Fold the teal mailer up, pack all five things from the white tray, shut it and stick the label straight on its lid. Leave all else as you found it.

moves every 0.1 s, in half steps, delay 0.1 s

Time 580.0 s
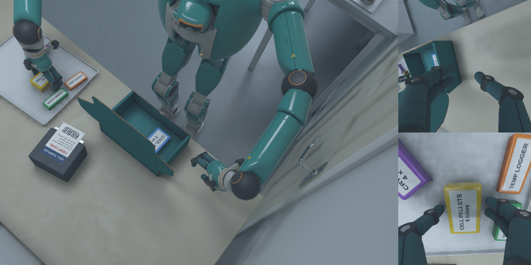C563 R414773423500600500583500444070t500456645i512543647m488543646e419675487 L544752341470585544548553430034t500526646i512475646m488475647e597686380

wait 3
Rt500505500i500495500m500495500
hold
Rt500505500i500495500m500495500
Rt500505500i500495500m500495500
Rt500505500i500495500m500495500
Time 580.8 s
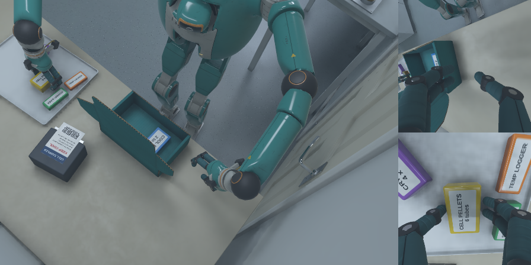C563 R414773423500600500583500444060t500461645i512538647m488538647e419675487 L544752341470585544548553430034t500526646i512475646m488475647e597686380

Rt500505500i500495500m500495500
Rt500505500i500495500m500495500
Rt500505500i500495500m500495500
Rt500505500i500495500m500495500
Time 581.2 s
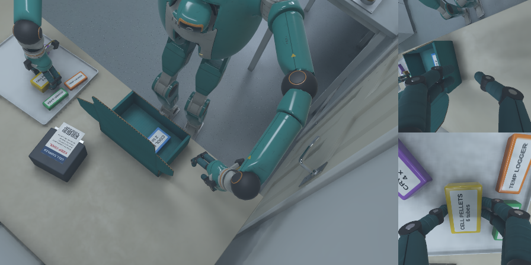C563 R414773423500600500583500444049t500466646i512532647m488532647e419675487 L544752341470585544548553430034t500526646i512475646m488475647e597686380

Ri500497500m500497500
Rt500513497i500490498m500490498
Rt500522494i500484496m500484496
Rt500524492i500481495m500481495
Rt500525492i500480495m500480495
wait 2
R500494500
R500484500
R500458500
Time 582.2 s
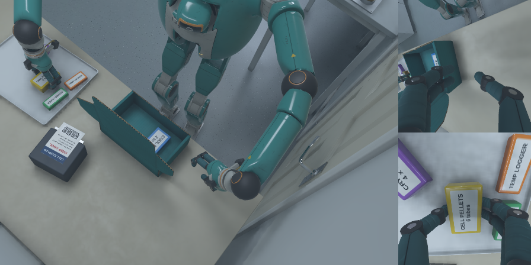C563 R414772423500600500583500444046t500469645i512532647m488532646e419674487 L544752341470585544548553430034t500526646i512475646m488475647e597686380

R500428500e506460518
R508410498
R520410494
R544436485
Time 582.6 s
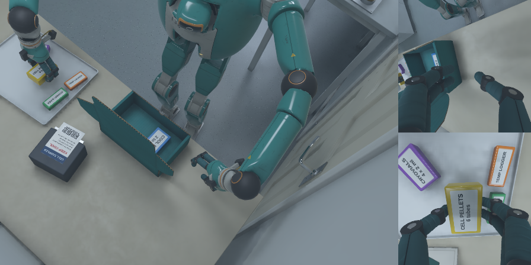C563 R415756423500600499583500444046t500469645i512532647m488532646e421666491 L544752341470585544548553430034t500526646i512475646m488475647e597687380

R572466474500502500500e520472479
R591488466500504500500e526478462
R598496466500504500500e528484454
R600500467501504498500e530488450
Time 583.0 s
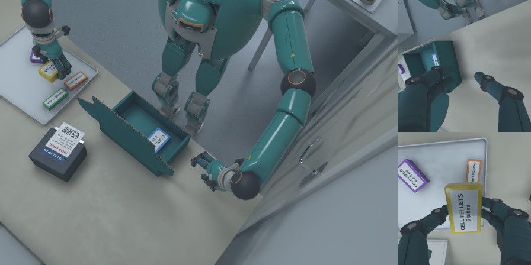C563 R431749417500600500582500442046t500469645i512532647m488532646e426661485 L544752341470585544548553430034t500526646i512475646m488475647e597687380

R598500466501504498500e534490448
R598500466e538490448
R599500464498502499500e544490447
R595502460498504499500
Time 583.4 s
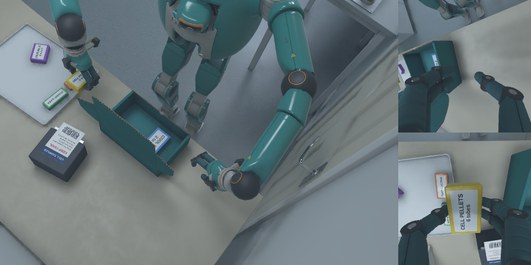C563 R453749410500600500580500441046t500469645i512532647m488532646e435658473 L544752341470585544548553430034t500526646i512475646m488475647e597686380

R590504452
R584504443
R581504437500500500500e563516435
R580506434e569520437
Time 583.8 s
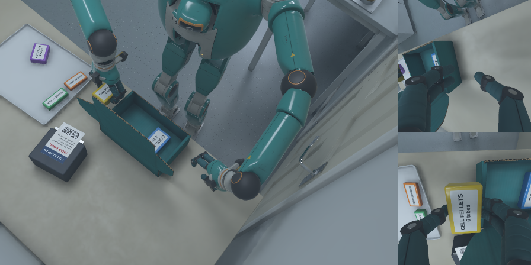C563 R473750399500600500579500439046t500469645i512532647m488532646e447661459 L544752341470585544548553430034t500526646i512475646m488475647e597687380

R578504433e571526441
R568514443e563532450
R549534457e549538462
R527552474e528542473
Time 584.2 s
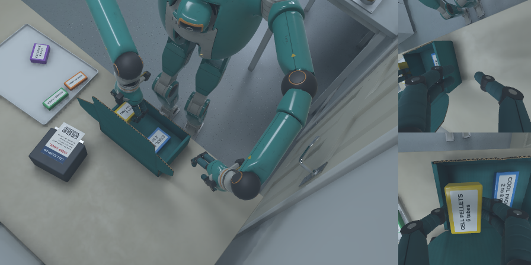C563 R489753386500600501579500439046t500469645i512532647m488532646e461669448 L544752341470585544548553430034t500526646i512475646m488475647e597687380

R509560489e512538484
R501568498e505538489
R500564500e504536490
R502556501e502532492
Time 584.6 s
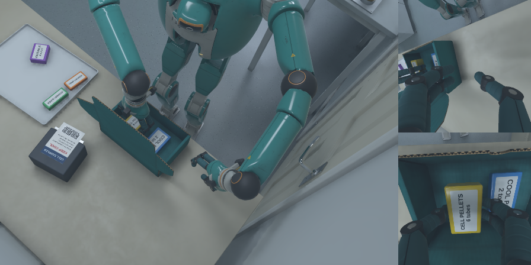C563 R491766383500600500579500439046t500469645i512532647m488532646e463677444 L544752341470585544548553430034t500526646i512475646m488475647e597686380

R499536502
R498516499
R500506500
hold
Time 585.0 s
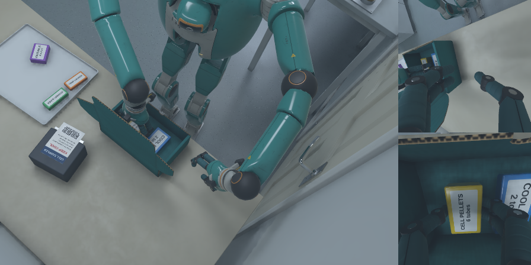C563 R491773383500600500579500439046t500469645i512532646m488532646e463680444 L544752341470585544548553430034t500526646i512475646m488475647e597686380

hold
R500502500
Rt500512497i500490498m500490498
Rt500501500i500499500m500499500
Rt500498500i500501500m500501500
Rt500498500i500503500m500503500
Rt500497500i500504500m500504500
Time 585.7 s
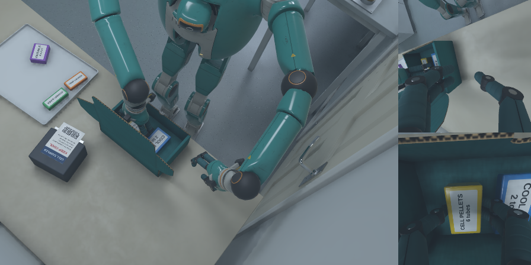C563 R491773383500600500579500439050t500466645i512533647m488533647e463680444 L544752341470585544548553430034t500526646i512475646m488475647e597687380

Rt500493500i500508500m500508500
Rt500493500i500508500m500506500
Ri500508500
hold
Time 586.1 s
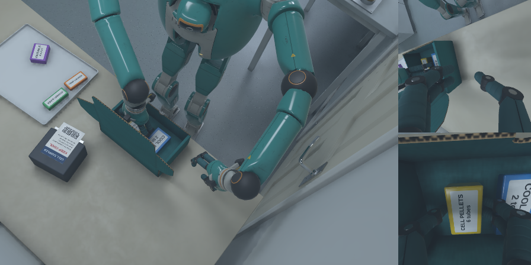C563 R491774384500600500579500439062t500460645i512539647m488539647e463680444 L544752341470585544548553430034t500526646i512475646m488475647e597687380

Ri500504500
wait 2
Ri500501500
Ri500499500
R500492500
